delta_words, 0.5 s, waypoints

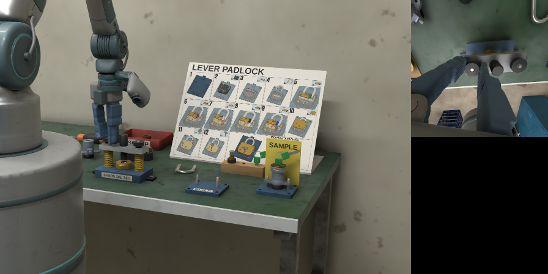R -241 418 1608, 1 100 0, 75 -1 -67, 28. Base. Camera 518, 0 25 97, 100 -1 0

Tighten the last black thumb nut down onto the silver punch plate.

R left 17 up 1 near 4 tipaway 1 cw 69 close 5 B500500500
